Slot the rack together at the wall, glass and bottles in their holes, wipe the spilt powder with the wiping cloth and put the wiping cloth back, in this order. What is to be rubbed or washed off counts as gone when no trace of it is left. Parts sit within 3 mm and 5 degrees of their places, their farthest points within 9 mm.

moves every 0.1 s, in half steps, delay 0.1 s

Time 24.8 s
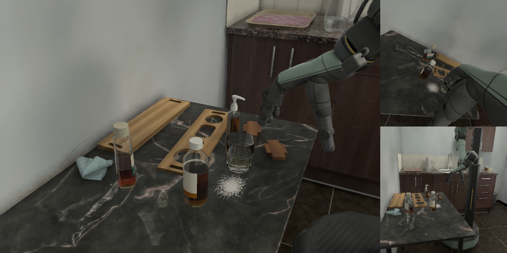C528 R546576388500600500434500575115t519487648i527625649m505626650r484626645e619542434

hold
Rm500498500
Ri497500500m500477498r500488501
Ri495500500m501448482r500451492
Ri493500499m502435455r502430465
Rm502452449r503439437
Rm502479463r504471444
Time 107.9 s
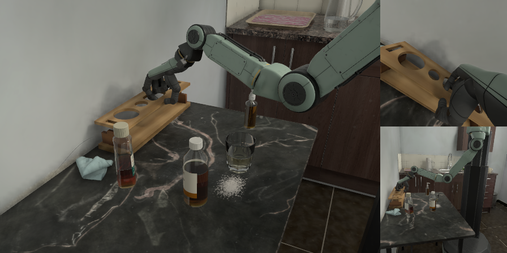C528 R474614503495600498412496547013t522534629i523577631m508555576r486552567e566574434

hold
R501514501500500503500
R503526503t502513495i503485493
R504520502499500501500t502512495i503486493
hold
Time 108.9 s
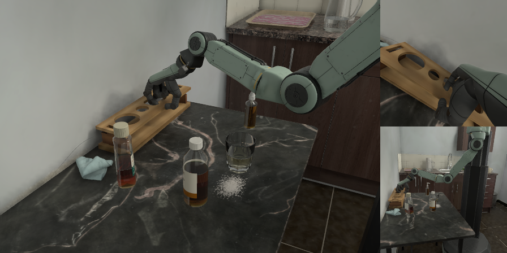C528 R474618504493600498412495547013t522534629i523577631m508555576r486552567e566574434

R499498499499498499500
hold
R497500500
R500504500
R500506500
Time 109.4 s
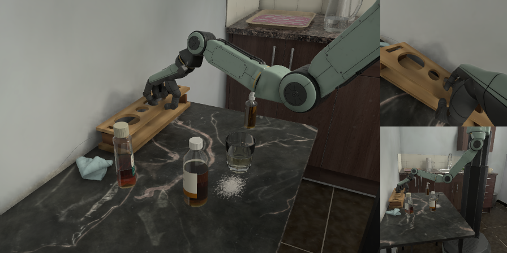C528 R474619504495600497411497546013t522534629i523577631m508555576r486552567e566574435

R500508500
R500504500
hold
hold
hold
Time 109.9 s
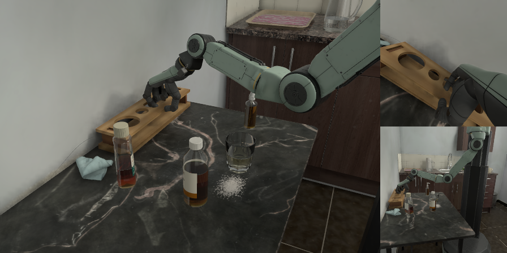C528 R474620504494600497412496546013t522534629i523577631m508555576r486552567e566574435

R501500499t501505498i501494497
Rt500499500i500499500
Ri500501500
R500498500t500499500
Rt500499499i500501499
hold
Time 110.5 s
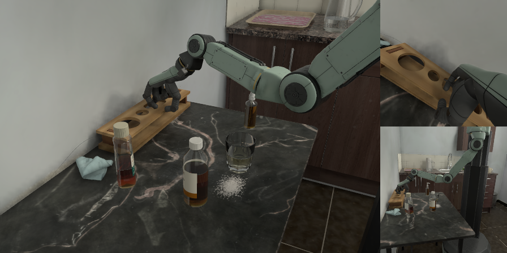C528 R474620504494600497412496546015t522533629i523578631m508555576r486552567e566574435

R500500500499500499500t500495500i499506500m500499505r500498505
Rt500492501i499508500m500498509r500498506
Rt499490503i499510500m500498509r500499506
Rt497490508i498510506m500499508r500499507
Rt495490513i497510511m500500505r500499506
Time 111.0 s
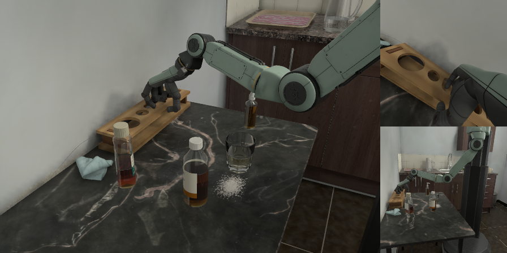C528 R474620504495600496412497546030t521522632i522590632m508552586r486550574e566574435

Rt498490515i498511516r500498505
Rt501492512i499505512m500500502
Rm500500501
Ri500501503r500500501
hold
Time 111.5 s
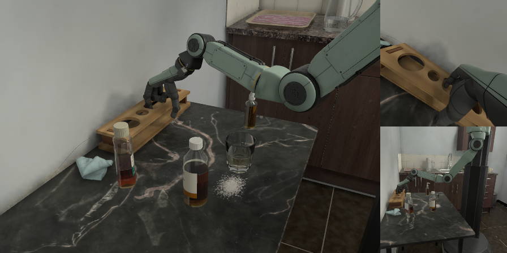C528 R474620504495600496412497546046t521510649i519600649m508552589r486548579e566574435

hold
Rt499500500
hold
hold
R501488499
R501468499
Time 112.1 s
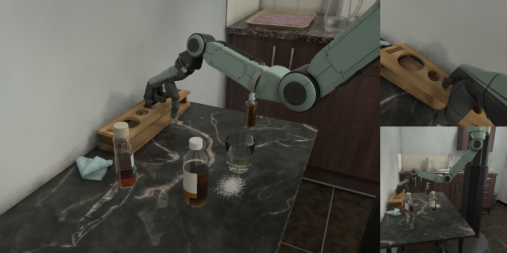C528 R474619504495600496412497547047t520511649i519602650m508552589r486548580e566574435

R501458513501500499500
R506462536506498497500
R517478558510498493500
R528496578514500489500
R535500589519502485500
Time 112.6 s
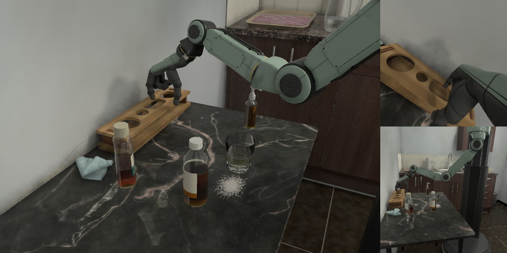C528 R479612518501600505411499546047t520511649i519602650m508552589r486548580e564569441

R535492589522500485500
R526484588522500488500
R514484587519500491500
R504490576517500492500
R499502554513500493500
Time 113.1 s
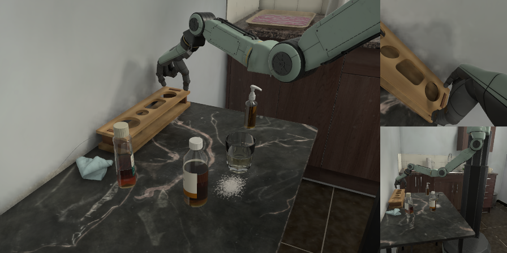C528 R484609540511597521411500546047t520511649i519602650m508552589r486548580e560558452

R498506527507500496500
R498502510504500499500
hold
hold
hold
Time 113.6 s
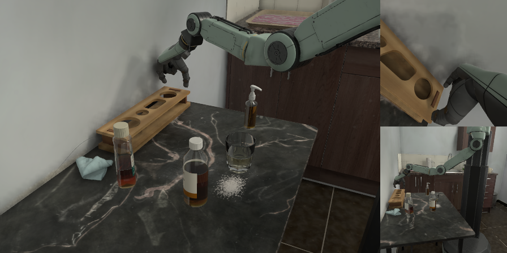C528 R484610544513596524411500546047t520511649i519602650m508552589r486548580e559556454

R499512499
R500524497
R501528499
R501524501
R503524503
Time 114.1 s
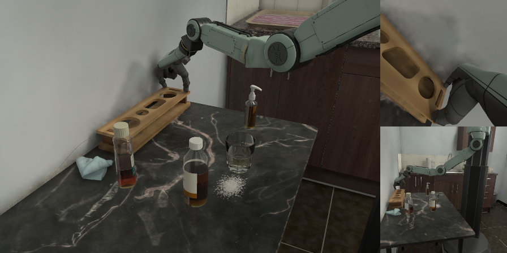C528 R484614544512596524411500546047t519510649i519601650m508552589r486548580e559556454

R504534502
R506542503
R506550503i501501500
R508556503i501502500
R510560502t501504500i501504500
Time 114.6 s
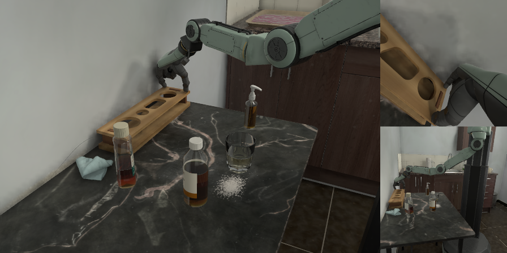C528 R483615545512596525411499546049t518508648i519599650m508552589r486548580e558553455

Rt502505500
R510558499i502505500
R509546497t503505501
R507530496t504505501
R506512494t504505501
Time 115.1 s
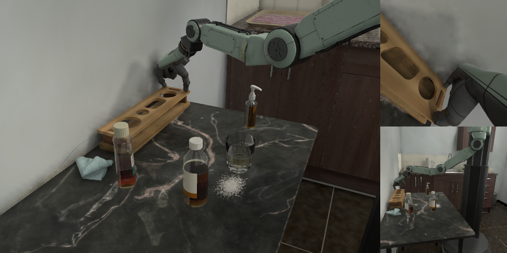C528 R484614545513596524411500546047t518511648i519603649m508552589r486548580e558554454

R503496494t504504501i502503501
R502494496i502501501
Rt502500500
Rt499497500i499497500
Rt498497500
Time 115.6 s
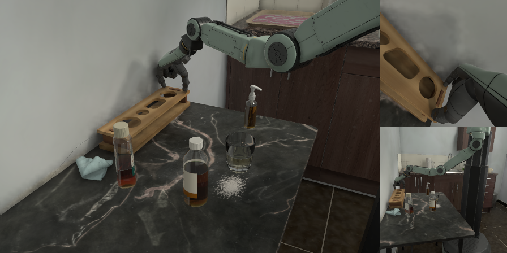C528 R484614544513596524411500546046t521513649i520603650m508552589r486548580e559556454

R500498497t498497500
R500490480499500501500
R502484459494498503500
R499492429493498504500
R494504406490500504500
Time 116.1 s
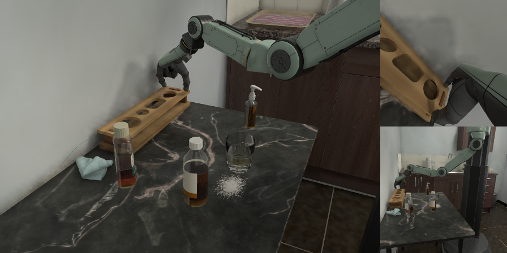C528 R484611535510597521411500545047t520511649i520602650m508552589r486548580e562563448

R484512396487500504500
R473510396489500505500
R466508397490502504500
R460506400489502503500
R451502403489500503500
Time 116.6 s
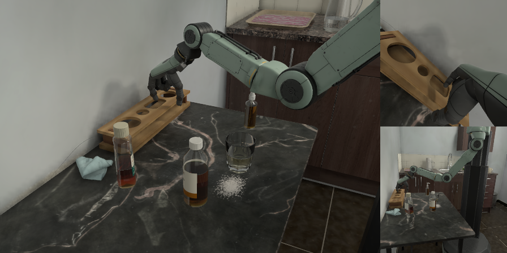C528 R476614507506599512411500546047t520511649i520602650m508552589r486548580e563573433

R447500404491500503500
R444498407491502503500
R441496409491502503500
R437494414493500504500
R433492418494498503500
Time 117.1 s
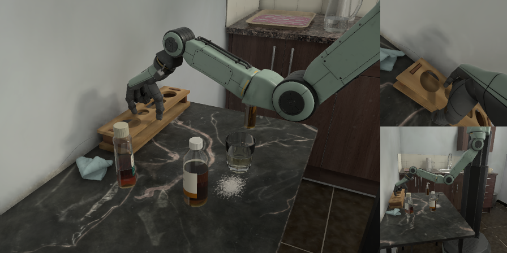C528 R460613481503600505411501547047t520511649i520602650m508552589r486548580e557574424

R430490423494498503500
R431488430496498504500
R446496449496498504500
R464504471496500504500
R483512488
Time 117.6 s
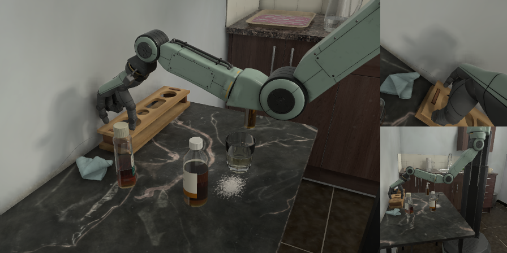C528 R444612465501600500411501545047t520511649i520602650m508552589r486548580e549570419

R494516497
R500518500499498501500
R501520499
R503526500
R503534500
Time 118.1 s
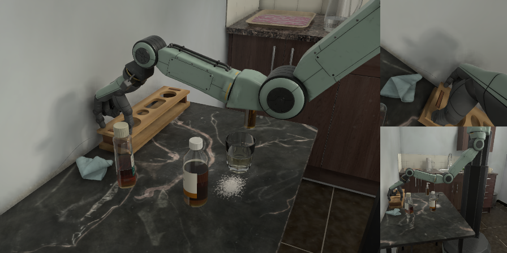C528 R443614465499600500411499545048t520510649i519602650m508552589r486548580e549570419

R503540500
R504548499t499502500
R504552499i500501500
R504556499
R507558499t499504500i500502500
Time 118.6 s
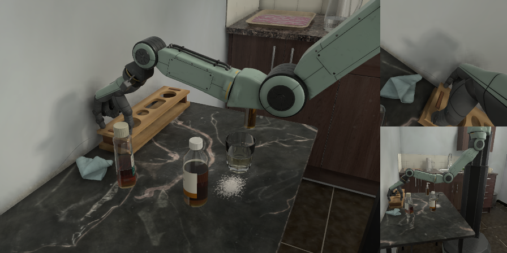C528 R442615465499600499411499545049t519507648i519599650m508552589r486548580e548569420

R509554497t500506500
R509542497i501504501
R507526499t500506500
R504508499
R503492500t500505500
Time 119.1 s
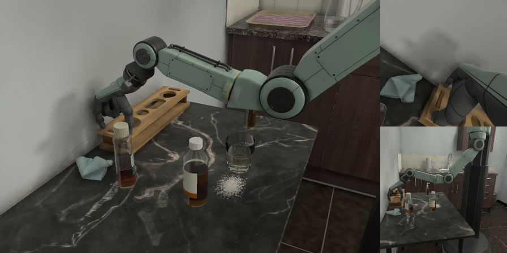C528 R443614465499600500411499545046t520512648i520602650m508552589r486548580e549570419

R503488500t499502500
Rt500498501
Ri500499499
Rt500497500
R500498500i499499500
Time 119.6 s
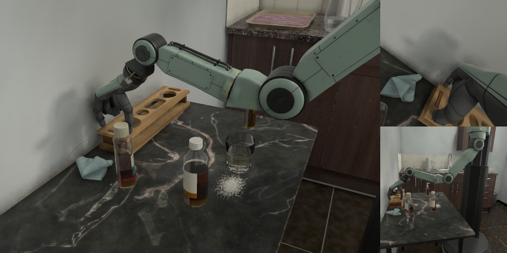C528 R443613465500600499411500545047t519511649i520602650m508552589r486548580e549570419

R503482497
R511464495
R526456486
R539456480500502500500
R537464481
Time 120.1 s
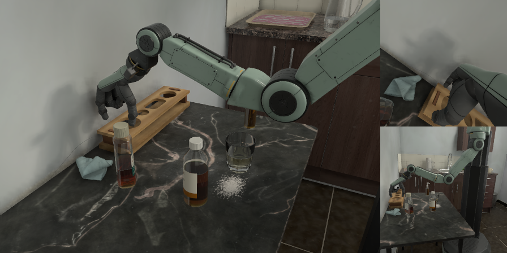C528 R448604462499600500411500545048t519510648i519602650m508552589r486548580e552573418

R526474486
R513488493
hold
hold
R500500500500498500500
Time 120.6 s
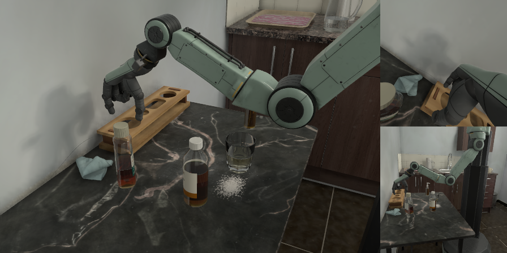C528 R452600460500600500411500546048t519510648i519602650m508552589r486548580e554574417

hold
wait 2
Rt500498501i502503501m500500505
Rt500491501i505511501m499502524
Rt500483500i507515500m498527549
Rt501480498i507518498m500564552
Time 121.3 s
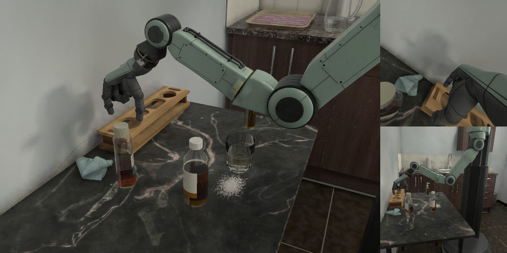C528 R452600460500600500411500545057t519505649i522609651m507552605r486548580e554574417

Ri507513498m501562534
Rm502547511
Rm501521501
hold
hold
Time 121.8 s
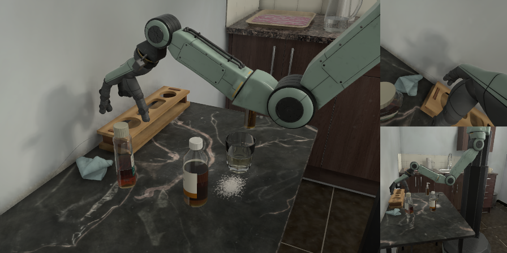C528 R452600460500600500411500545115t520488647i531625649m508624650r486548580e554574417

hold
R519498488501500499500t500504501i500499500
R539496471503498497500t500509502i500496501m500496500
R560492459504494502500t500512502i500493501m500492500
R575486451504488504500t500513501i500491501m500490500
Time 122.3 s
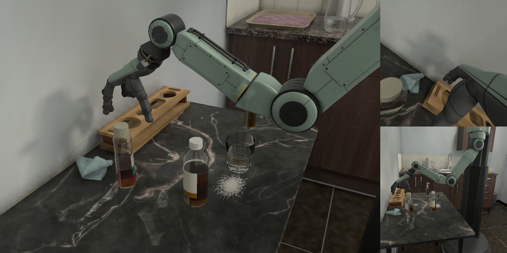C528 R457600456500600501410500544111t520493649i530622650m508624650r486548580e560579413

R581484443501486507500t499511500i500490500m500489500
R578480437498486507500t499509499i500490499m500489500
R572478431498486504500t500508499i500491499m500489500
R567476428497486503500t500509500i500491500m500489500
R564476425497488500500t500505500i500490500m500489500
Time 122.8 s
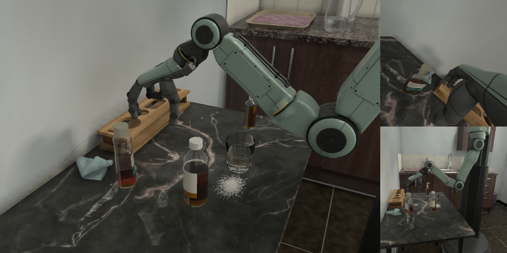C528 R478594439493600503406492532078t520509648i530606650m508606650r486548580e578589404

R561476422497490497500t500504500i500489500m500494500
R556474419496492496500t500503500i500495500m500495500
R553474419496492493500t500503500i500496500m500496500
R549478421497494491500t500501500i500499500m500498500
R543482426497496491500t501510499i500494500m500495499r500500498
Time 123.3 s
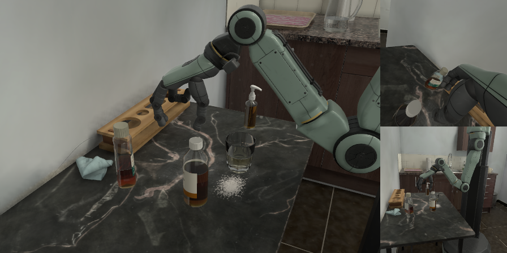C528 R494587418495600500403495525061t519516649i530595650m508596650r486548580e586592397

R531488443497496491500t500502500i500499500m501499500r501500500
R519498459499496493500t500506500i500497500m500496500r500500499
R509502480t499497500i500502500m500501500r500500501
R503500494
hold
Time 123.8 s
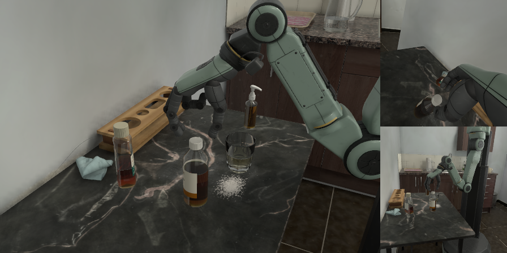C528 R500585407499600500403499523054t520520648i530593650m508593650r487548579e587592395

hold
R499518499t500502500i500498500m500499500
R499534496t500505500i500495500m500495500
R500536497
R500528500t500504500i500495500m500496500
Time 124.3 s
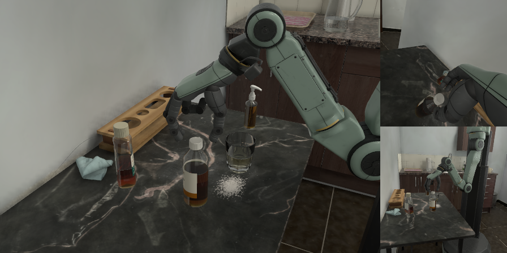C528 R500590406500600500403500523051t519521648i530591650m508591650r487548580e592593394

R500516500t500504500i500495500m500496500
Ri500495500m500496500
Rt500503500i500495500m500496500
Rt500503500i500495500m500496500
Rt500503500i500495500m500496500
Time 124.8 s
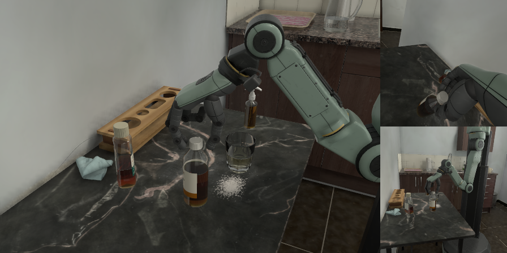C528 R500593406500600500403500523039t519526648i530583650m508585650r487548580e593593394

Rt500503500i500495500m500496500
Rt500504500i500495500m500496500
Ri500495500m500496500
Rt500504500i500495500m500496500
Rt500504500i500497500m500496500
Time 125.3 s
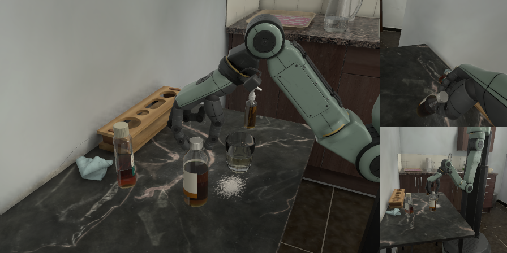C528 R500593406500600500403500523028t520530648i530576650m508579650r487548580e593593394

Rt500504500i500501500m500496500
Rt500499500m500496500
Rt500504499i500496499m500499499
Rt501513497i499491498m500495498r500500497
Rt501515497i499491498r500500496
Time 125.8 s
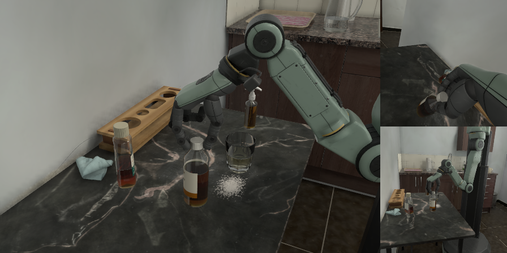C528 R500593406500600500403500523022t520533648i531574650m508576649r487548579e593593394

Rt501512497i499494498m500495498
R500498500t501513497i499493498m500493498r500500497
R501492501t501516496i499491497m500492497r500500497
R500474506r500500497
R497458517500504500500t501519494i498490497m500491496r500501497
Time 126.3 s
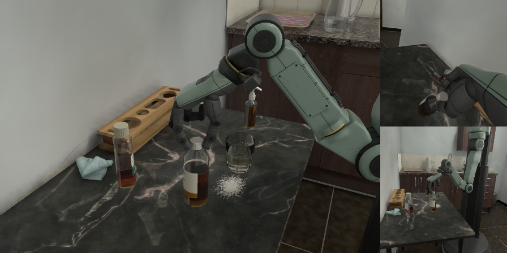C528 R500592406500600499403500523020t520535648i531573650m508576650r487549574e592593394

R490460548500510500500t502521493i498489496m499490495r500501497
R487470582500514500500t502523492i498488496m499489495r500501497
R483480601501514499500r500501497
R482486606501514499500r500501497
R482488606500516500500r500501498
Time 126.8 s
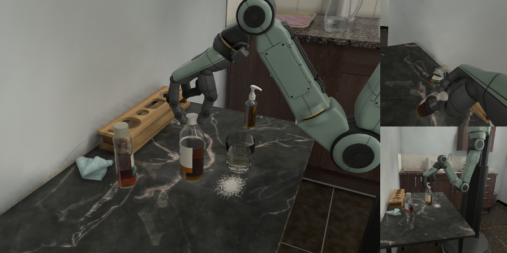C528 R497584425500600499405500532019t520536648i531573650m507576649r487550569e580590402

R482488606500518500500
R483488604503516500500
R485486606503518500500
R483486607501520501500
R482484606501520501500
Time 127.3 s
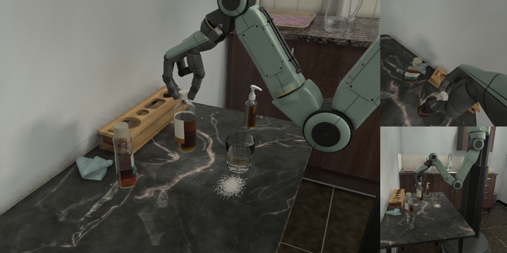C528 R492581455500600499412501547019t520536648i531573650m507576649r487551568e571584415

R483482604503522500500
R483478604503524500500
R482474603503524500500
R482472603503524500500
R482472603501522501500
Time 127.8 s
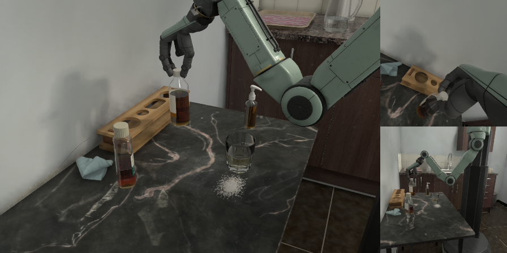C528 R487575487501600499425502567019t520536648i531573650m507576649r487551568e562574430

R482474603501520501500
R481478601503518500500
R479482603504518502500t503522493r500501499
R479488603504514502500
R479494603501512501500
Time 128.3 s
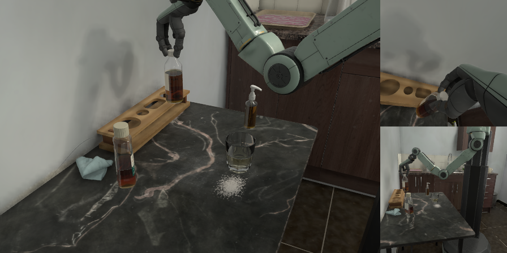C528 R483570513501600499437502577019t520536648i531573650m507576649r487551567e555560445

R478502598501512501500
R480510586504512502500
R485518553504510502500
R490522524503506503500
R494516506
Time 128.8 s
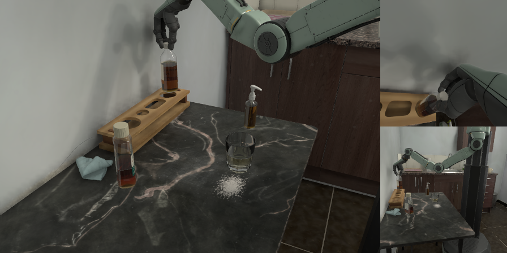C528 R478573534501600498445502583019t520536648i531573650m507575649r487552567e552549454

hold
hold
hold
hold
hold
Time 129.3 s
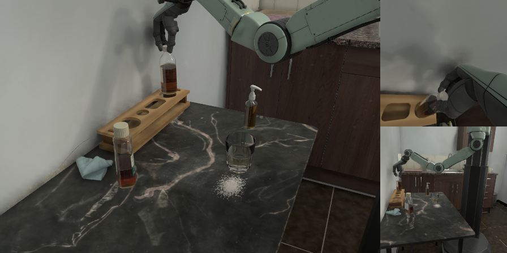C528 R478575535500600499445500583019t520536648i531573650m507575649r487552567e552550453

hold
R500496497
hold
Ri497487495
hold
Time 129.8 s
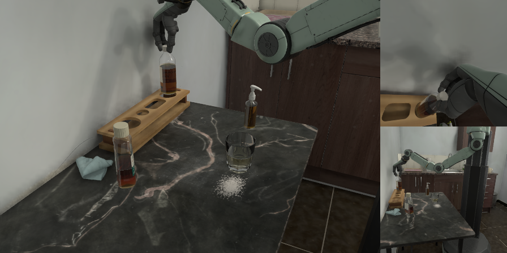C528 R478575534500600499445500583019t520536648i531573650m507575649r487552567e552550453

hold
hold
R497506500
R497514500
R499522499
